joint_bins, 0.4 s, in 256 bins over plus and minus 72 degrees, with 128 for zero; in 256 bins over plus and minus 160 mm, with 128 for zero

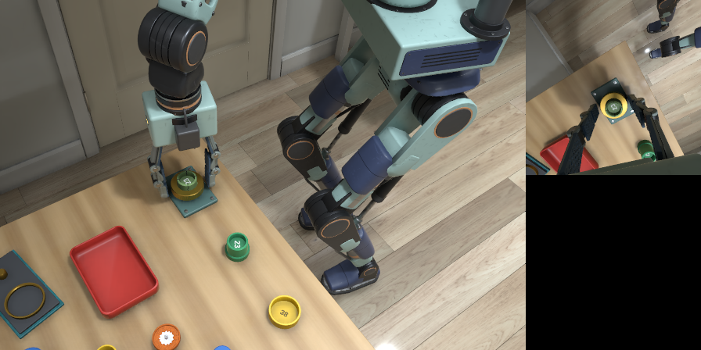R joints -12 47 24 93 -25 45 -47, 501 263 36, 0 0 -100, -100 -8 0, 67. Torso joints 345. Base. Camera 553 811 722, -20 -60 -78, -96 26 5

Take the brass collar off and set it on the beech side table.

114 125 108 128 149 125 199 125 128 128 128 128
